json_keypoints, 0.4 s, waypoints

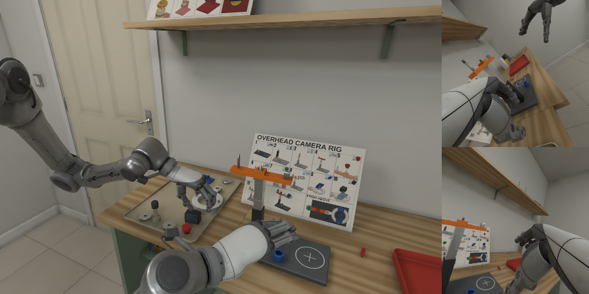R 708 78 224, 46 59 -66, 75 14 64, 104, tips 9 -10 133, 25 112 135, 6 113 135, -11 113 131. L 534 311 144, 24 2 -97, -96 17 -24, 47, tips 13 -19 134, 25 -82 136, 7 -82 136, -11 -44 71. Base. Camera 640 -343 624, -5 92 -38, 100 5 -1
{"right": {"points": [653.7, 6.9, 303.6, 661.9, 69.5, 184.3, 755.0, 86.9, 263.9], "thumb": [8.8, -10.0, 133.1], "index": [24.8, 112.3, 134.9], "middle": [6.5, 112.8, 135.3], "ring": [-11.4, 113.2, 131.3]}, "left": {"points": [504.8, 307.7, 260.0, 502.0, 316.2, 135.8, 566.0, 305.1, 151.5], "thumb": [13.4, -19.2, 134.1], "index": [25.4, -82.0, 135.8], "middle": [6.8, -82.3, 135.6], "ring": [-10.7, -43.5, 71.5]}, "base": [0.0, 0.0, 0.000]}

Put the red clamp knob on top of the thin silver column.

{"right": {"points": [653.8, 7.3, 303.5, 662.1, 69.9, 184.2, 755.1, 87.2, 263.8], "thumb": [8.8, -9.9, 133.1], "index": [24.9, 112.2, 134.9], "middle": [6.5, 112.7, 135.4], "ring": [-11.4, 113.0, 131.4]}, "left": {"points": [478.4, 348.5, 207.8, 444.4, 351.8, 87.9, 511.6, 345.5, 87.6], "thumb": [13.6, -18.9, 134.1], "index": [25.4, -82.2, 135.8], "middle": [6.8, -82.1, 135.6], "ring": [-10.7, -43.5, 71.6]}}
